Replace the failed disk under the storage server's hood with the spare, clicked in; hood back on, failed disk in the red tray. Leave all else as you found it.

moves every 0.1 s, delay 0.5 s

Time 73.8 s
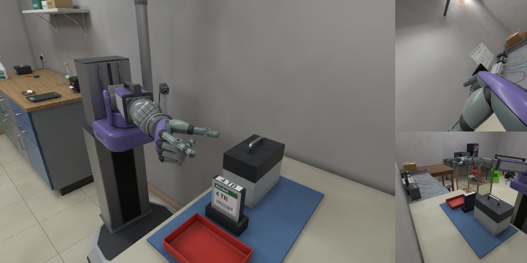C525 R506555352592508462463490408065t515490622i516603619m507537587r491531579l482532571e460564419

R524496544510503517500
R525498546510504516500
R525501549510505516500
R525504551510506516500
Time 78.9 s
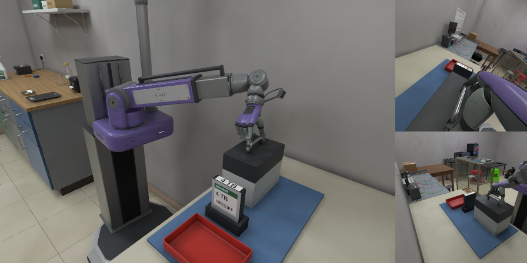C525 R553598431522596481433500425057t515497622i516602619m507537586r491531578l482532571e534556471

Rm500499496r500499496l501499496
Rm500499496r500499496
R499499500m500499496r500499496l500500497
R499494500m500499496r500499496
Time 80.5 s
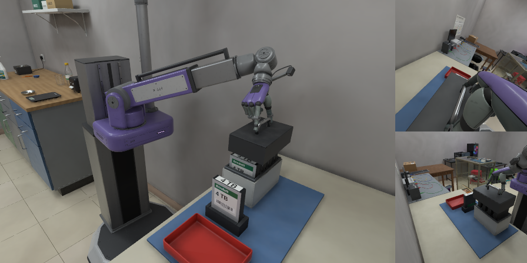C525 R558578426521596481433500425053t514497622i516598620m507532570r492529564l483531557e540538467

R510547489
R501555497
R499556500
R498555501
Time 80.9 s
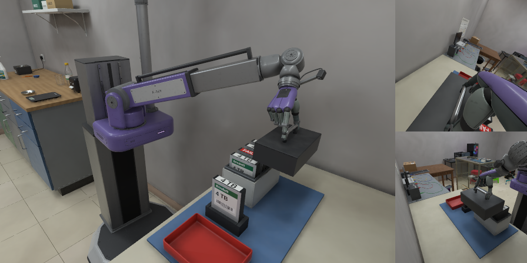C525 R575579411521596481433500426053t514497622i516598620m507533570r492529564l483531557e557538452

R498551501
R498543500
R499531500
R499520500
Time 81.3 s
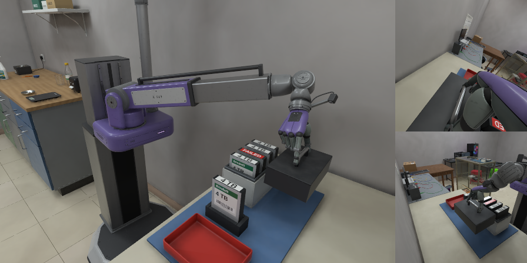C525 R581597405521596480433500426053t514497622i516598620m507533570r492529564l483531557e563554447

R498512501
R498505501
hold
R499500500
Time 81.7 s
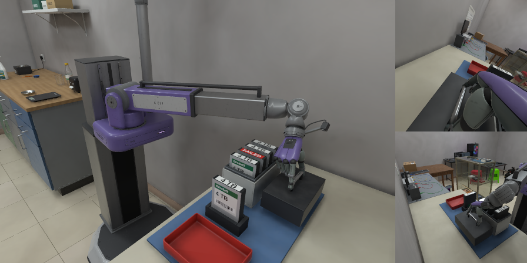C525 R581618405522596480433500426053t514497622i516598620m507533570r492529564l483531557e563572448

hold
hold
Rt501514501i500488502r500500499
Rt501500500i501500500r500499500l501500500
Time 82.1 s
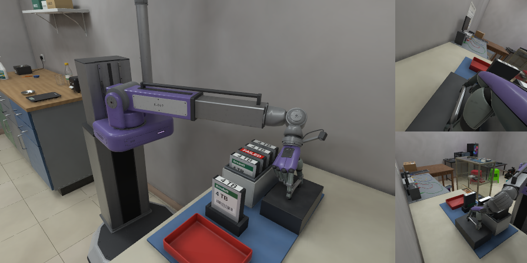C525 R581625405522596480433500425054t515497622i516598620m507533570r492529564l483531557e563578448

R499499500t500499500i500501500r499500500l499500500
Rr500500499l499500500
R499498500t500499500i499500500r500501500l500500501
R499496500l501500500
R497491501t500497500i500501499
R495485503
R492474504500497500500m500500504r500500502l500500502
R491465505500493501500t500499500i500502499m500501510r499500507l500500508
R490464503500488502500t500499500m500501511r499501506l500500506
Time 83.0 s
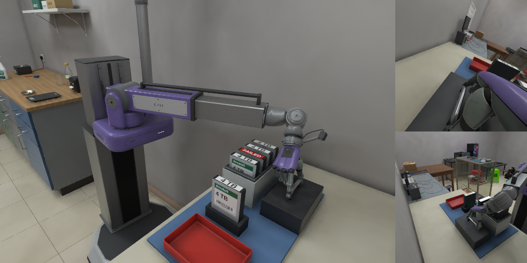C525 R581625405522596480433500425057t515494622i516601620m507533570r492529564l482531557e563578448

R491469501499484503500m500502510l500501508
R492474499499481504500t500499500m500503507r500501503
R494475499499481504500m500502505r500501503l500501505
R494476499500481504500m500502503r500501503l500501502
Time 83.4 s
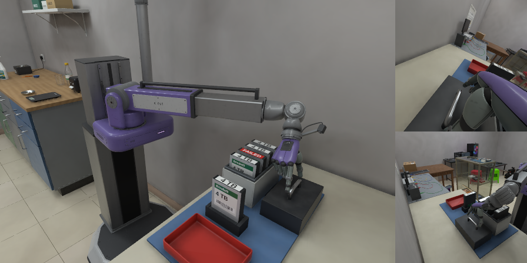C525 R580617406522596481435500424061t515491622i516602619m507533572r492529566l482531557e561573449

R493477500500481503500r500501503l500501502
R492480500499481503500l500501502
R491484502499481503500m500500501r500500502
R491489503499481503500l500500502
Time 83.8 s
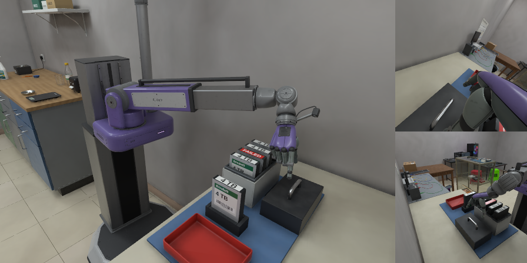C525 R577605406521597485455496411064t515490622i516603619m507535584r492531573l482531565e553562450

R491492505500481503500r500500501
R490494506500481503500l500500502
R489495507500481503500
R488496508499481504500
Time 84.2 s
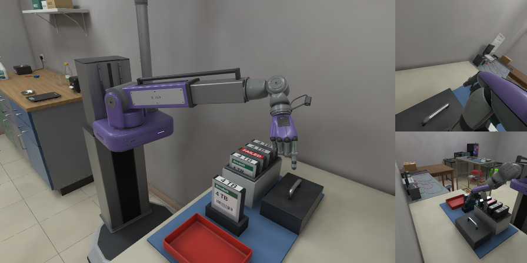C525 R575597406520598490477494403065t515490622i516603619m507536586r492532576l482532568e545555450

R488496509499481504500
R487497510500482503500
R486497511500481503500
R486497512500481503500
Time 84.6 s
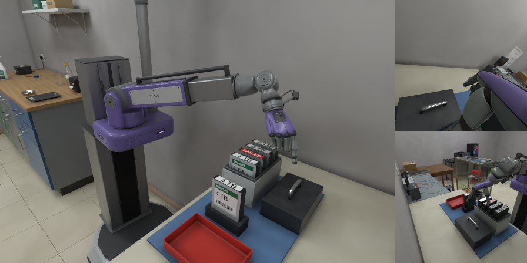C525 R571594409516598495508493401065t515490622i516603619m507536587r492532578l482532570e536552450

R486498513500481503500
R485500514500482504500
R483502515500481504500
R483504516500481504500
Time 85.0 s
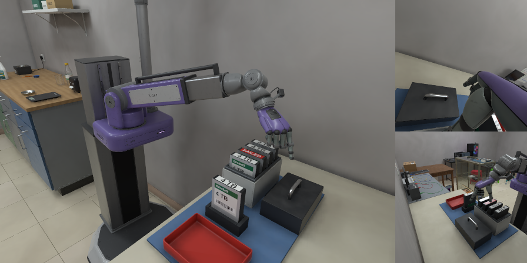C525 R566593413512599498534494406065t515490622i516603619m507536587r492532578l481532570e527551451

R482505516500482503500
R483505515500483503500
R485505514500485503500
R489504511500488502500
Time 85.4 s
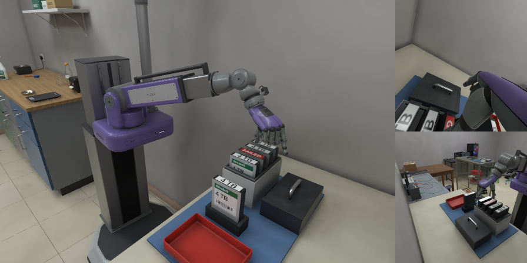C525 R561593419507600499558495419065t515490622i516603619m507536587r492532578l481532570e518550451

R492502507500492502500
R495500503
hold
hold
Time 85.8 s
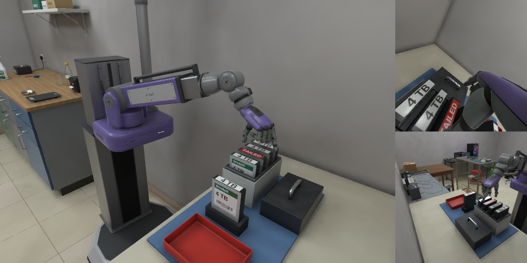C525 R554595425502600500577498436065t515490622i516603619m507536587r492532578l481532570e509552453

hold
Rt500499500i500502499m500501501
Rt500492499i501509496m499509511r499502506l500501502
Rt500483494i503518490m497538527r497521527l498508516
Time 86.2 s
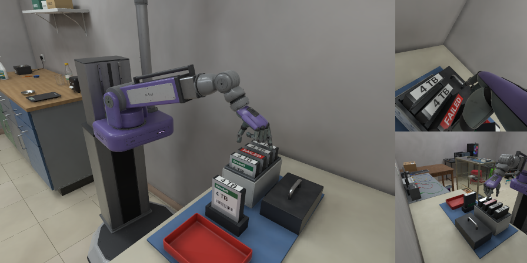C525 R551596428500600500583500444065t515490622i516603619m507536587r492532578l481532570e505553454

Rt500478487i504521485m497572523r494559537l491538532
Rt502481484i504517486m499577506r495585521l487575518
Rt500489488i503510490m501555493r499575498l488578494
Ri502505494m501530489l494553479
Rm500514493r502517490l499523480
Rr501509493l501509490
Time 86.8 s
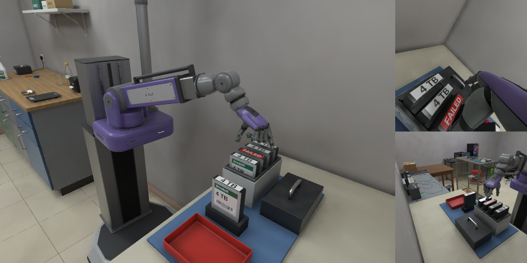C525 R551596428500600500583500444083t515482621i517612615m505547600r490535587l481534575e506552453

R499502500t500503502i500495505m500496504r500499502l504496505
R499508500t500507504i500491508m500491508r500493507l504491511
R499516500t500508508i500489510m500488511r500490509l503490511
R499522499t500510508i500489508m500490508r500493506l501497503
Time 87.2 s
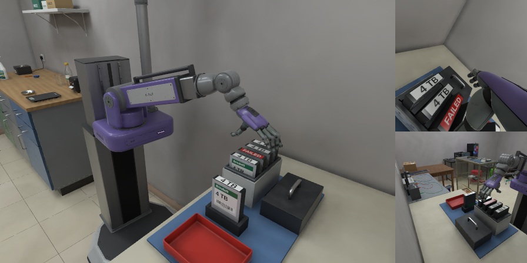C525 R551596428500600500583500444093t516463605i521630600m504625607r487623606l467615587e506552453

R500522499t500505506i500495504m500495504r500496503l500498502
R499518500t500504502i500496503m500497502r500496503
R499512500t500503501
hold
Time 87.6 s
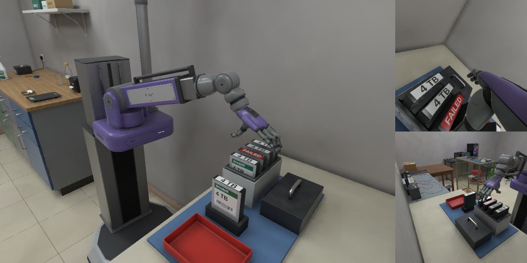C525 R551598428500600500583500444093t515466607i521626603m504627608r488626605l470617585e506554454

Rt500503500
Rt500502502i500497502m500498501
Rt500501500i499500500m500499500
Rt500501500i500499501m500498501r500498501l500498501
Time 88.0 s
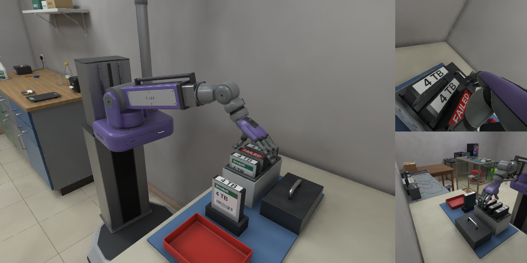C525 R552606428500600500583500444093t515475615i521617611m504618615r488619611l471613590e506561454

Rt500504501i500496502m500495503r500495503l500495504
Rt500507504i500492505m500492505r500492505l500493506
Rt500510505i500490506m500490506r500490506l500491507
Rt500509504i500490505m500489504r500489504l501491506
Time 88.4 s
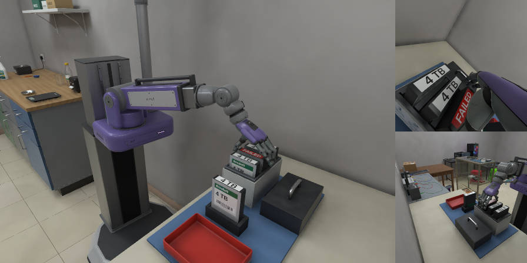C525 R551608428500600500583500444093t515479616i521615612m504617616r488617613l471612591e505562454

Rt500499500i500490504m500489502r500489502l501492505
Rt500494496i500490503m500490500r500489500l501492504
Ri500492502m500490500r500490500l500492504
R499499500501500500500i500492502m500501500r500502500l500491504
